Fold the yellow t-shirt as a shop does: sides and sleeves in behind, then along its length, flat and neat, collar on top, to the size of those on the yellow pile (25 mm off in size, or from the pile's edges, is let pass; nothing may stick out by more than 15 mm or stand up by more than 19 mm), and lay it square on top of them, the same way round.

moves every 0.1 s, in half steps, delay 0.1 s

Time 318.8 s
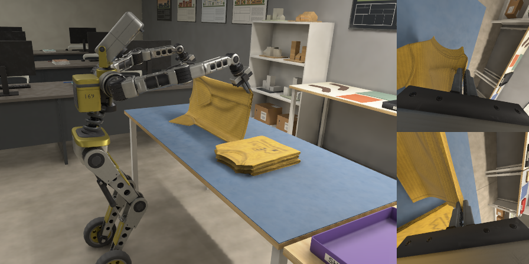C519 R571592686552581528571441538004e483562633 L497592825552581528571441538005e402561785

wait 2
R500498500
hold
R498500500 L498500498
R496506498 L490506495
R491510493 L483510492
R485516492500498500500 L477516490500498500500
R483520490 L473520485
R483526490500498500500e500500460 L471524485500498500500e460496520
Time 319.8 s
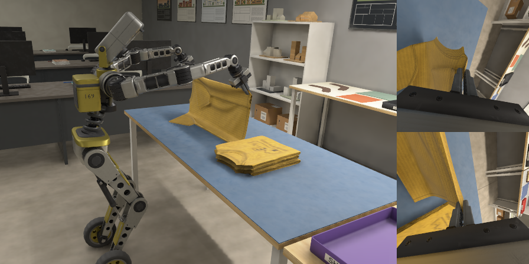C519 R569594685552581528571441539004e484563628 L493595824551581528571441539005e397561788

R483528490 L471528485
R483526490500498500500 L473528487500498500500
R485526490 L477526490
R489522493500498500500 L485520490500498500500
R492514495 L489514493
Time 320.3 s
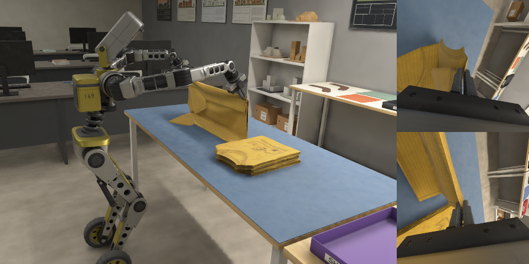C519 R565601683551581529571441540004e483564619 L486602820551581529570441540005e387561793

R496506498
R498502500
hold
L500500500
hold
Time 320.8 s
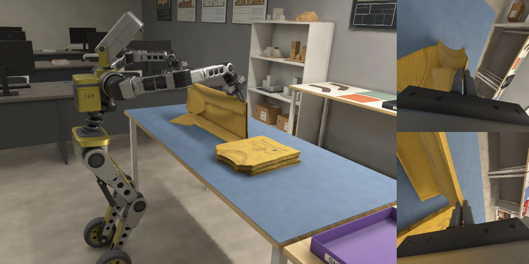C519 R564604682551581529570441540004e483565617 L485604819551581530570441540005e385562794

hold
hold
hold
hold
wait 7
R494504495 L494504497500500498500
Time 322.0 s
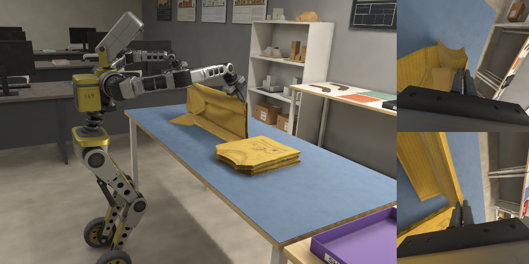C519 R564604682551581529570441540004e483565617 L485604819551581530570441540005e385562794

R487510493500500498500 L487508493
R483512490 L481512490
R481516488 L481516490
R477520488502500498500 L477520490500500498500
R475522487 L473524487
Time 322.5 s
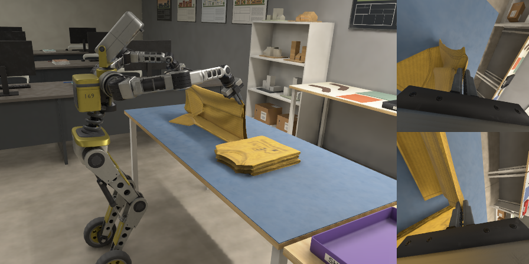C519 R560607680552580529570441540004e483565611 L481607817552580530570441540005e381563795

R471526485 L471526485502500498500
R470530483500500498500 L471528485502500498500
R470534483 L470532483
R468534482502500498500 L468536482500500498500
R468538482 L467540484
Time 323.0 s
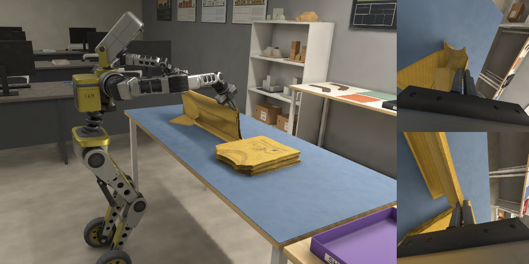C519 R552615676553579530569439540004e480568602 L473615812553579531569439539005e373566798

R468542482500500498500 L467540484502500498500e469510505
R468544482500500496500e489510473 L468542482502500496500
R470544483502500496500 L468544482
R470544483502500496500 L467546484502500496500
R468546482502500498500 L467546484502500496500
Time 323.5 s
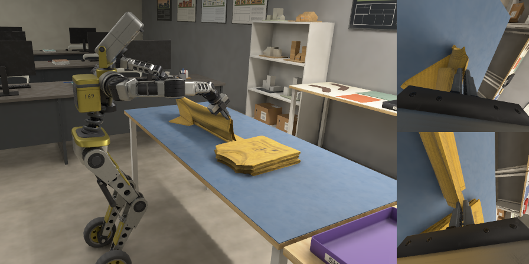C519 R543626671555577531567436538004e477571593 L464627808555577532567437539005e364570799

R468544482502500496500 L468544482502500496500
R468542482 L468542482
R468536482502500496500 L466538482500500498500
R466532482 L466532482500500496500
R466530482 L466528482
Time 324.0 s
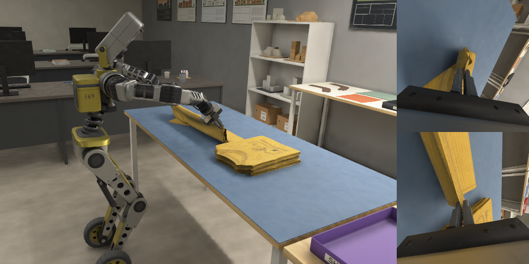C519 R534638666558575533565434537004e473577586 L455638803557575533565434538005e357576800

R468526482500500498500 L468528482502500498500
R472526483 L471526485
R475526485 L473524487
R477524488 L477524490
R481520490 L481522490
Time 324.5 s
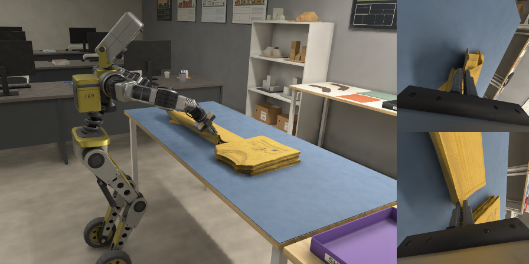C519 R526645662558574533564433537004e470580580 L447645798558574533564433537005e350579799

R485518490e496502496 L485518492e488514499
R489514493e500498498 L488514495e488514499
R494506497e496502496 L492508497e494508497
Re498500500
L500500500
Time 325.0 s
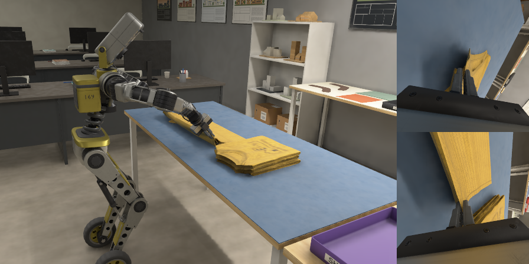C519 R523649660558574533565433537004e468581579 L444649797558574533565433537005e348582799

R500500500
hold
R500500500
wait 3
R496504498 L496504500
R492508495 L492508497
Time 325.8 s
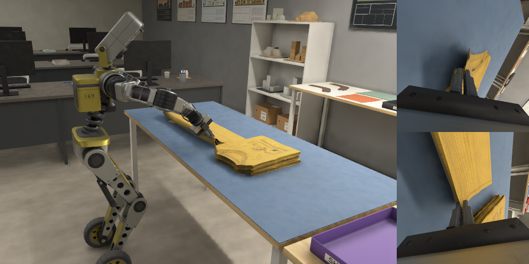C519 R523649660558574533564433537004e468581579 L444649797558574533565433537005e348582799

R491512493 L488512495
R487516493 L487516493
R483518492 L485518492
R483518490 L483518490
R483518490 L481518490e487514495
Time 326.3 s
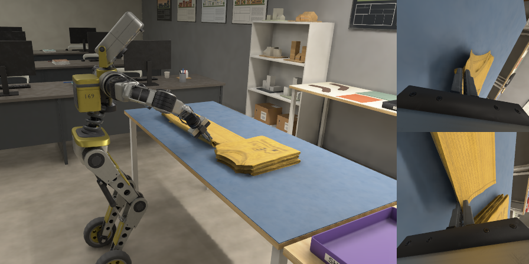C519 R519652658558574533564433537004e467582577 L441653795558574533565433537005e346583799

R481520490 L481518490
R481518490 L481518492
R485514490 L485514490
R489510493 L487510493
R488508495 L488508497
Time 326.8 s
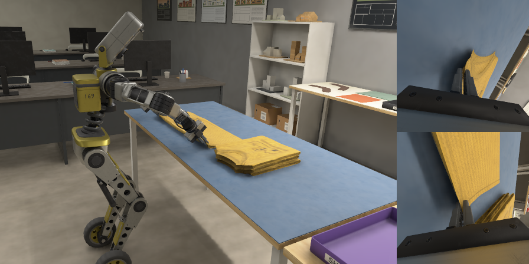C519 R515657656558574533564433537004e465584575 L436657792558574533564433537005e344585798

hold
R498502498 L498502500
hold
hold
hold
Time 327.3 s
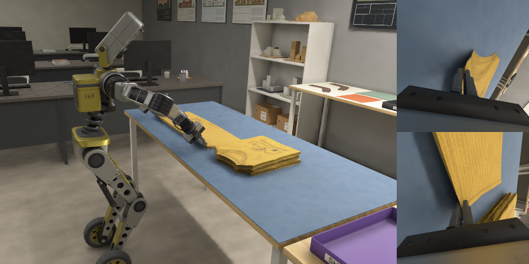C519 R513658655558574533564433537004e465585575 L434658792558574533565433537005e343585798

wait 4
R506496503500500500514 L504496502500500500513
R510492505500500500532 L508490505500500500531
R511488507 L512488505
R509486507502500500508 L512488505500500500509
R504490502500500502500 L506490503
R494494495498500504500 L494492497498500504500
